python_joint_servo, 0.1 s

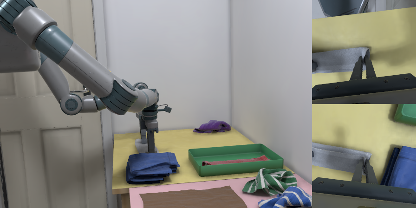R joints 44 22 -73 86 50 -79 -113, 557 -76 780, 1 9 -100, -13 -99 -9, 11. L joints 21 -6 -4 81 1 -103 -2, 587 137 780, -1 -9 -100, 14 99 -9, 11. Torso joints 866. Base. Camera 106 -1528 1267, 31 93 -17, 95 -32 -5
right.servo_j([0.770, 0.389, -1.275, 1.505, 0.877, -1.383, -1.970])
right.gripper.move(0.011)
left.servo_j([0.368, -0.108, -0.064, 1.421, 0.016, -1.799, -0.044])
left.gripper.move(0.011)
torso.move(0.866)
base.move(0.000, 0.000, 0.000)

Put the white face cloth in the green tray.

right.servo_j([0.773, 0.379, -1.279, 1.492, 0.877, -1.388, -1.970])
right.gripper.move(0.006)
left.servo_j([0.367, -0.113, -0.072, 1.414, 0.005, -1.791, -0.037])
left.gripper.move(0.007)
